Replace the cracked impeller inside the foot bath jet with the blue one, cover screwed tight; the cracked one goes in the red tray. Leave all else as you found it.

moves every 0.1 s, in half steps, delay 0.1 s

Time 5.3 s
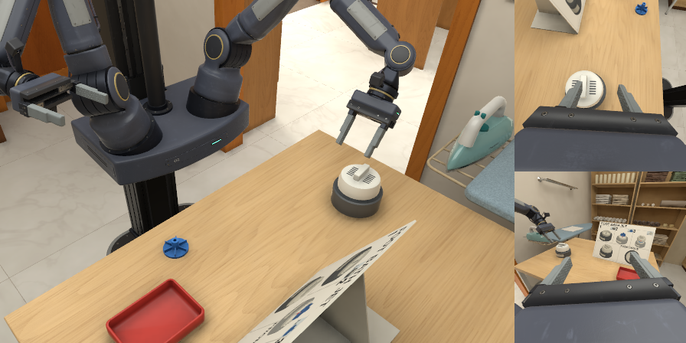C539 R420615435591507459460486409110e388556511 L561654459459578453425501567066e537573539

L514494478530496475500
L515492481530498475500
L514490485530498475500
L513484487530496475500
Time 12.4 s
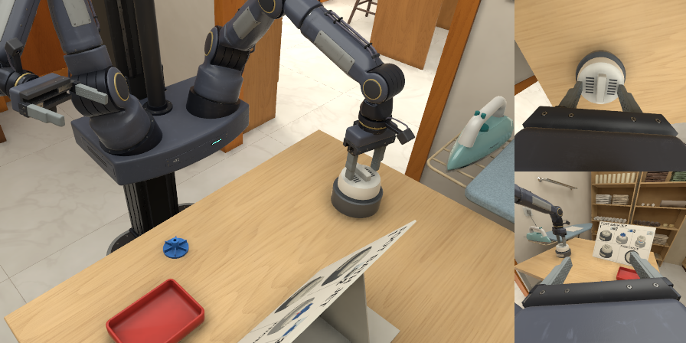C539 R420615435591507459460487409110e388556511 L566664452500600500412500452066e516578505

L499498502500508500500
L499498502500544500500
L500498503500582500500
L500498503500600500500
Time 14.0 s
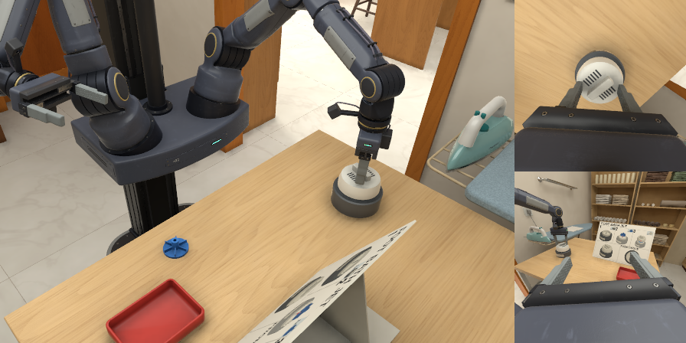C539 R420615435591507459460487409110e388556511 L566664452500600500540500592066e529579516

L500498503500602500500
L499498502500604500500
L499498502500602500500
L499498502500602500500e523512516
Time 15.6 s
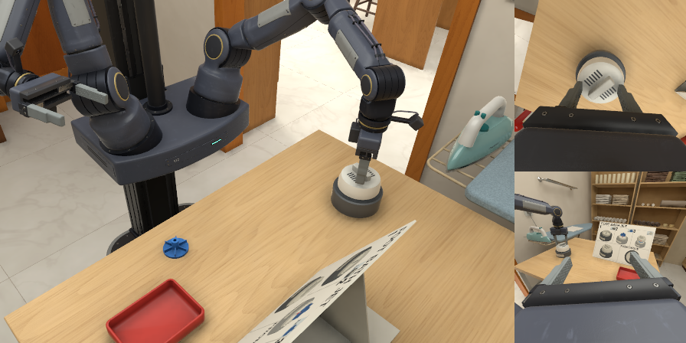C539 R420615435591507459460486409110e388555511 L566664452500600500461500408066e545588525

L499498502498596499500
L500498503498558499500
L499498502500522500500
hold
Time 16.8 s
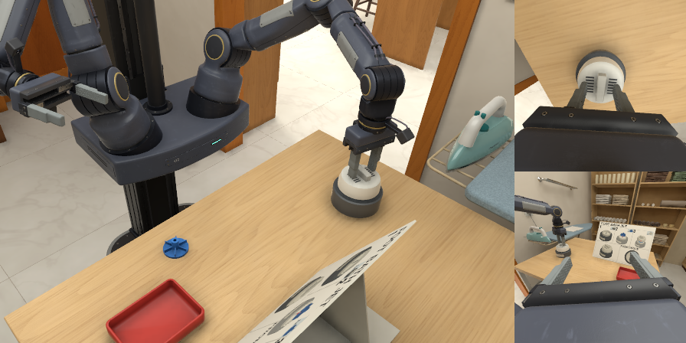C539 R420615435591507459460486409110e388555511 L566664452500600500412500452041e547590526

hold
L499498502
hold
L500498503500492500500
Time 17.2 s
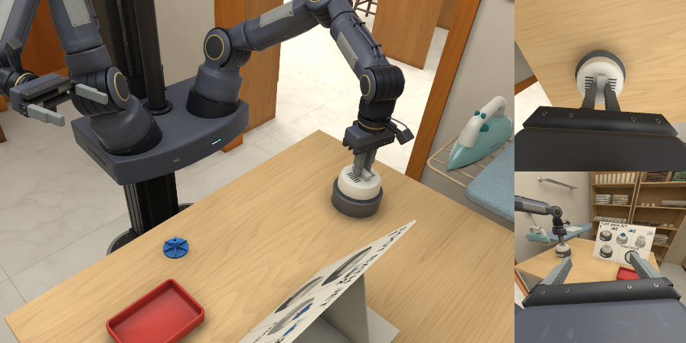C539 R420615435591507459460486409110e388555511 L566664452500600500412500452015e547590526

L500498503500456500500
L500498503500418500500e494494498
L500498503500400500500
L500498503500394500500
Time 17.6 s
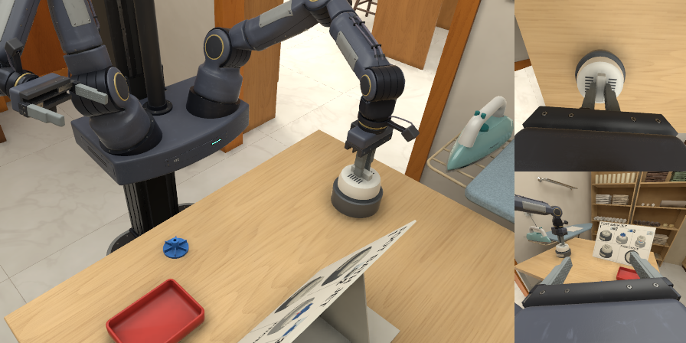C539 R420615435591507459460487409110e388555511 L566664452500600500431500427015e546590526

L500498503500394500500
L500498503501396498500
L500498503501398498500
L500498503501396498500
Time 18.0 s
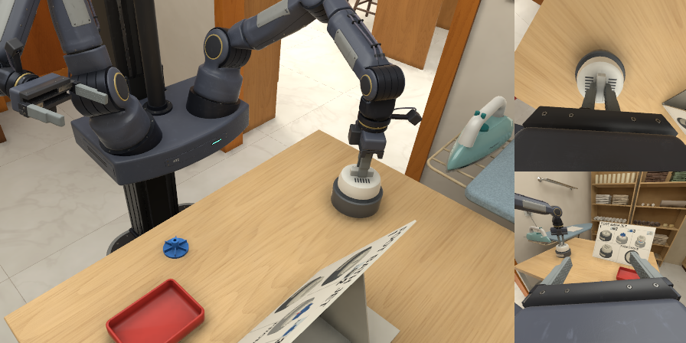C539 R420615435591507459460487409110e388556511 L566664452499600500503500400015e543587524

L500498503500398500500
L502498504500396500500
L500498503501398498500
L499498504501396498500
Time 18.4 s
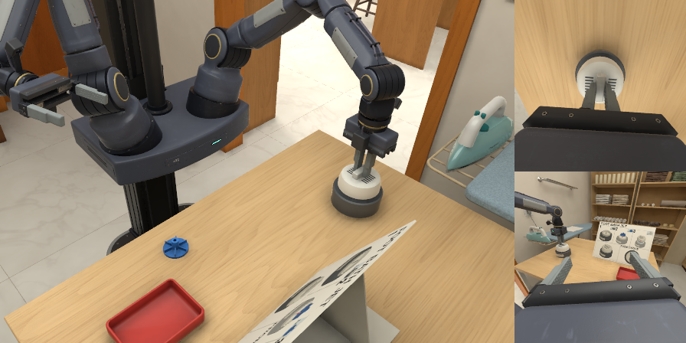C539 R420615435591507459460487409110e388556511 L566664452500600500573500431015e539584522

L499498504500398500500
L499498504500398500500
L499498504500396500500
L499498504500394500500e487494490
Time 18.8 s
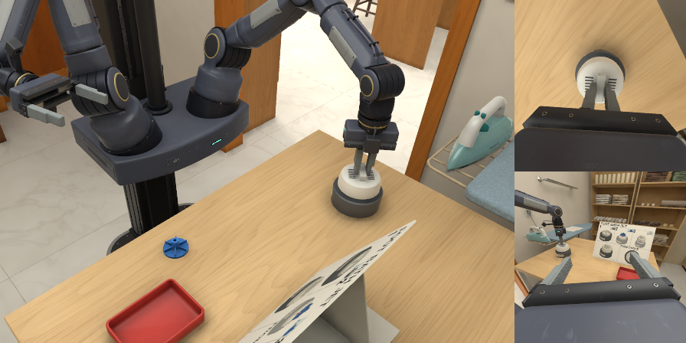C539 R420615435591507459460487409110e388556511 L566664452500600500600500502015e535581520

L499498504500396500500
L499498504500398500500
L499498504500398500500
L499498504500398500500
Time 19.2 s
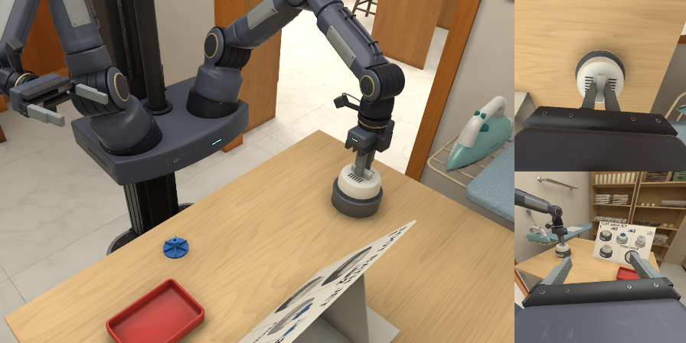C539 R420615435591507459460487409110e388556511 L566664452500600500568500573015e532579518

L499498504500396500500
L499500504500398500500
L499500504500396500500
L498500503500398500500
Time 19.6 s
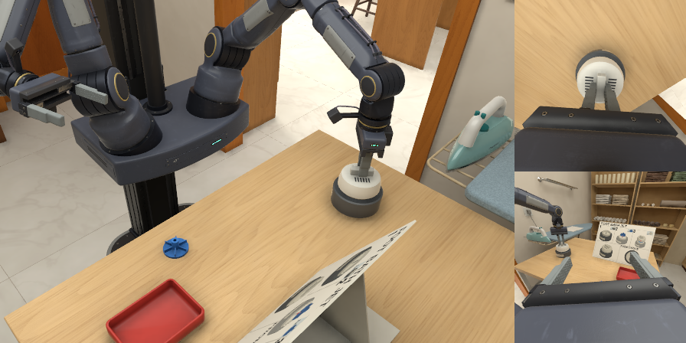C539 R420615435591507459460487409110e388556511 L566664452500600500497500600015e527578515

L498500503500394500500
L498500503500398500500
L498500503500398500500
L499500502500396500500
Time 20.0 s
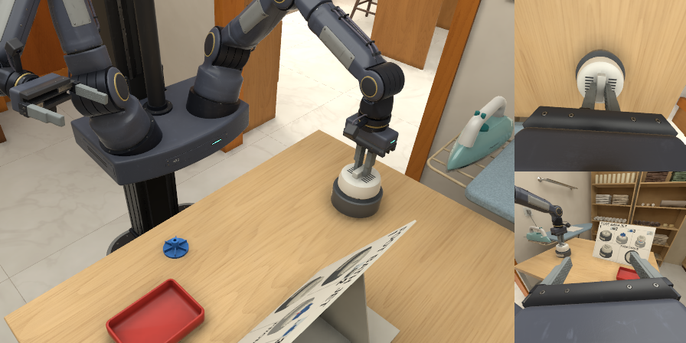C539 R420615435591507459460487409110e388556511 L566663452500600500428500569015e523577511

L499500502500394500500
L499500502500398500500
L500500503500398500500
L500500503500406500500
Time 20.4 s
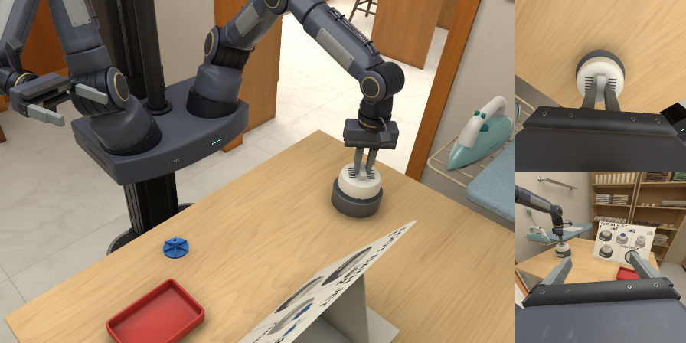C539 R420615435591507459460487409110e388556511 L566663452500600500400500497015e518577507

L500500503500442500500
L500500503500480500500
hold
hold
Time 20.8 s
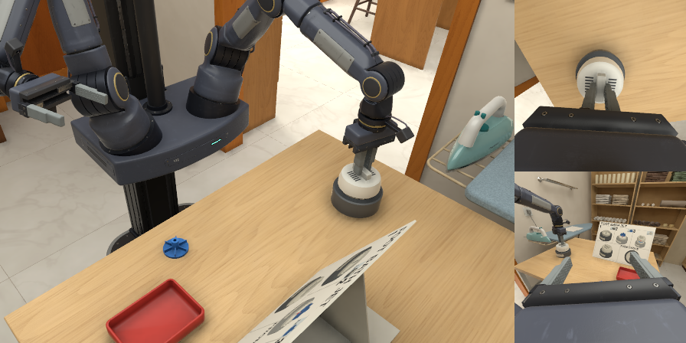C539 R420615435591507459460487409110e388556511 L566663452500600500412500453015e515578505

L500500503500500500540
L500500503500500500540
L500500503500502500540
L499500502500502500540
L499498502500500500533
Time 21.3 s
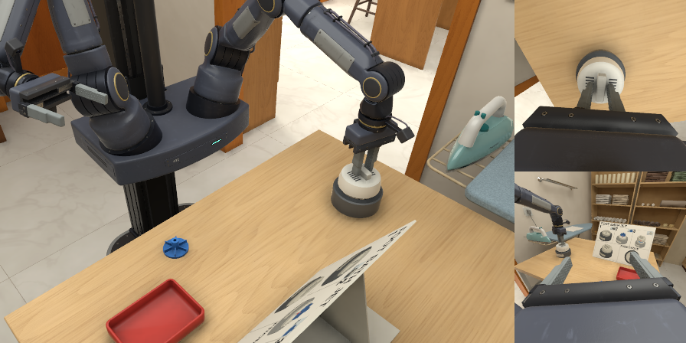C539 R420615435591507459460487409110e388556511 L566663452500600500412500453034e515578505

hold
L499498502
hold
L499498502500508500500
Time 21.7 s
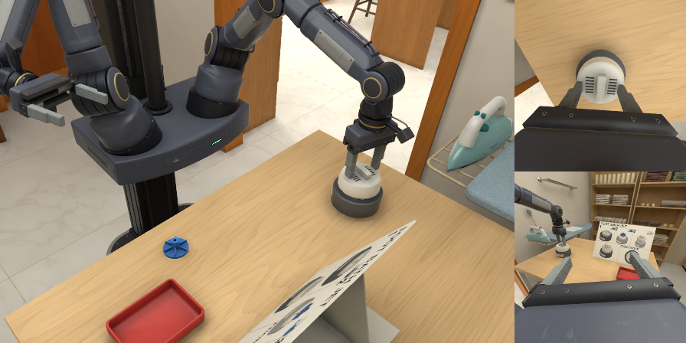C539 R420615435591507459460487409110e388556511 L566663452500600500412500453067e515578505

L499498502500544500500
L499498502500582500500
L500498503500600500500
L500500503500604500500
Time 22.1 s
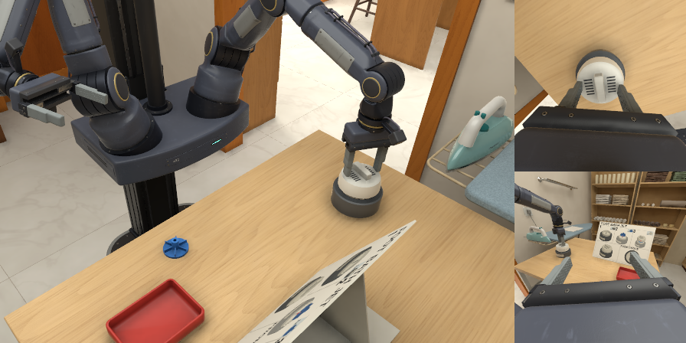C539 R420615435591507459460487409110e388556511 L566663452500600501401500483067e517578507

L500498503499604502500
L499498502499604502500
L499498502500604500500
L499498502500602500500
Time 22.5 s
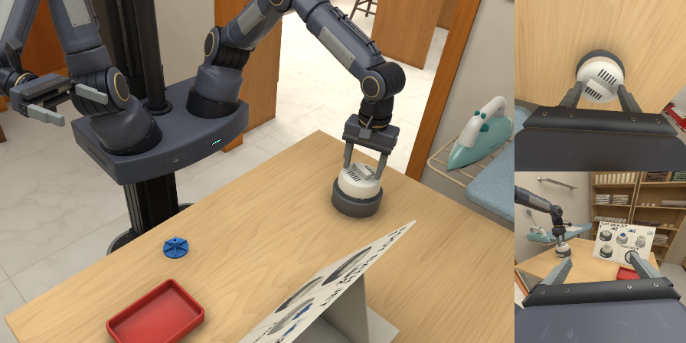C539 R420615435591507459460486409110e388556511 L566663452500600500419500559067e522577510

L499498502500604500500
L500498503500602500500e527504521
L499500502500602500500
L499500502499602502500
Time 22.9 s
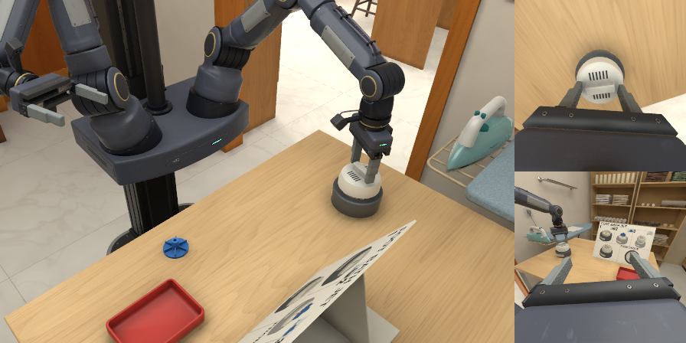C539 R420615435591507459460486409110e388555511 L566663452500600500484500599067e527578514

L499498502499602502500
L500498503500604500500
L500498500500604500500
L500498500500604500500
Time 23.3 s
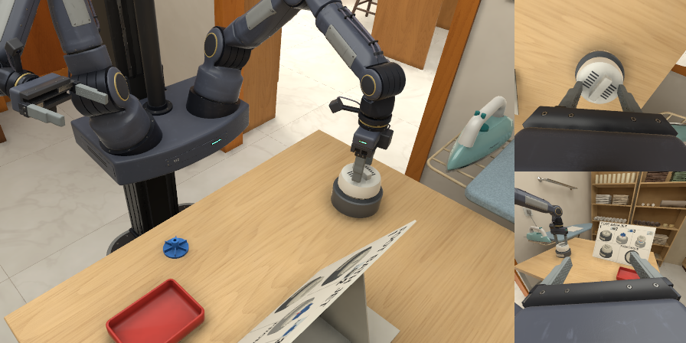C539 R420615435591507459460487409110e388555511 L566663452500600500558500581067e531579517

L499498502500602500500
L498498503500604500500
L499500502500602500500
L499500502500602500500
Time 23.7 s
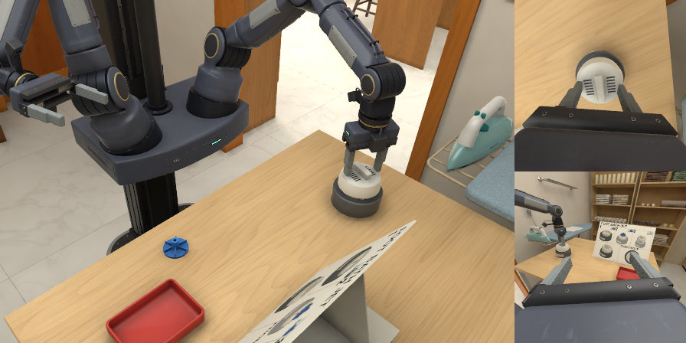C539 R420615435591507459460486409110e388555511 L566663452500600500599500516067e535581520

L499498502500602500500
L500498503500604500500
L499500502500604500500
L499500502500604500500
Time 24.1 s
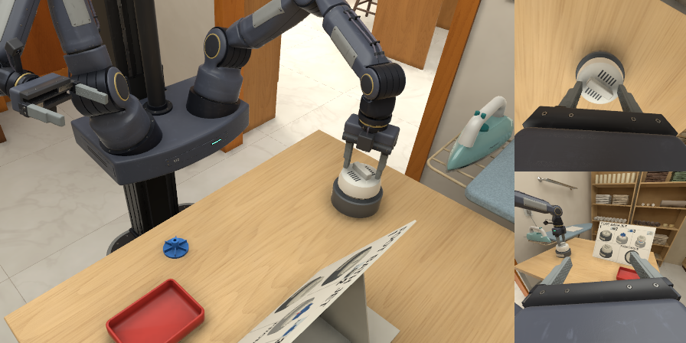C539 R420615435591507459460486409110e388555511 L566663452500600500582500442067e539583522

L499498502500602500500
L499498502499604502500
L499498502499602502500
L500498500498602499500
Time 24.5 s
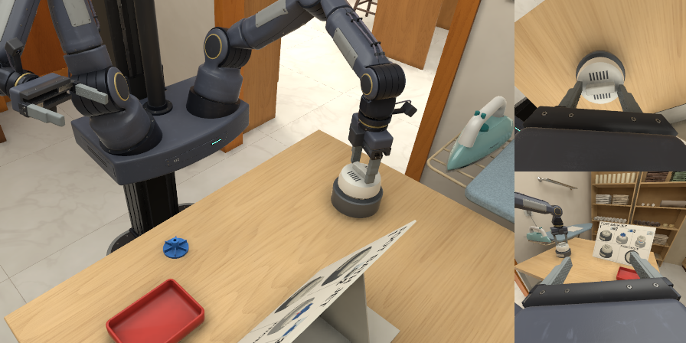C539 R420615435591507459460486409110e388555511 L566663452500600500516501401067e542586524

L500498503498602499500
L499498502500604500500
L499500502500602500500e518520506
L499500502500596500500
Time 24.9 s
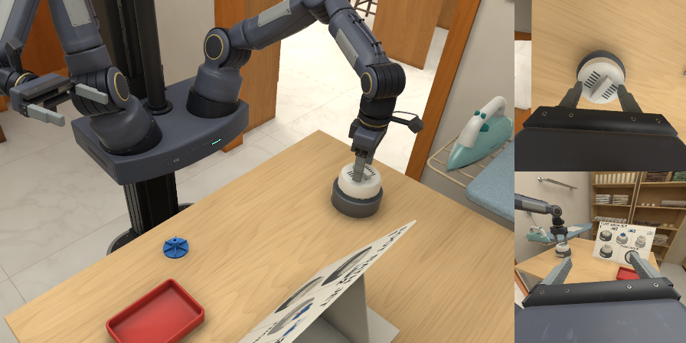C539 R420615435591507459460486409110e388555511 L566663452500600500442500419067e545588526

L500498503500560500500
hold
hold
hold
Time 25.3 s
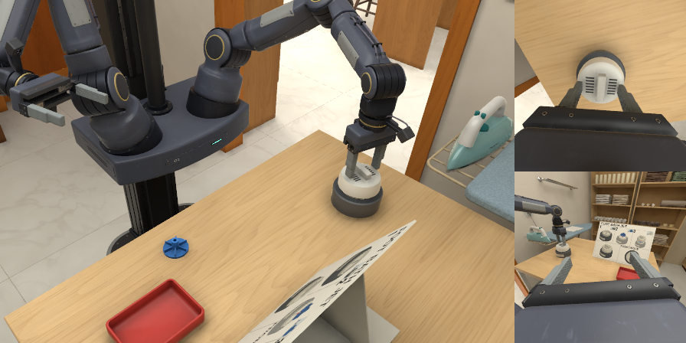C539 R420615435591507459460486409110e388556511 L566663452500600500411500454067e547591527

L499498502500500500460
L499498502500500500460
L499498502500500500460
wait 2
L499500502500500500460
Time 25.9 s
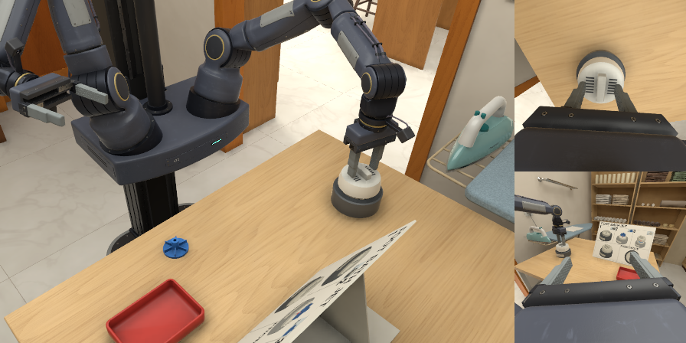C539 R420615435591507459460486409110e388556511 L566663452500600500411500454047e547591527

L499500502500500500460
hold
L499498502
hold
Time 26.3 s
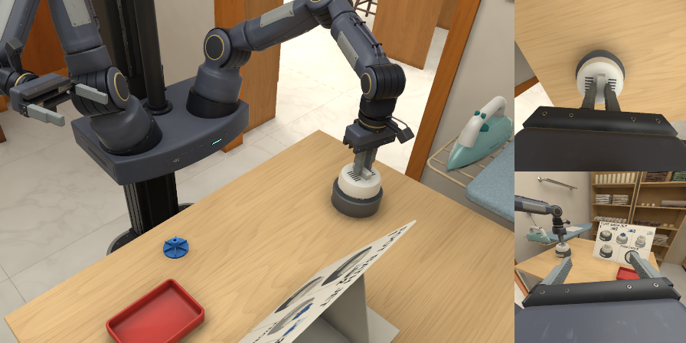C539 R420615435591507459460487409110e388556511 L566663452500600500411500454016e547591526

L500498503498474499500
L500498503500430500500
L500498503500400500500
L500498503501392498500
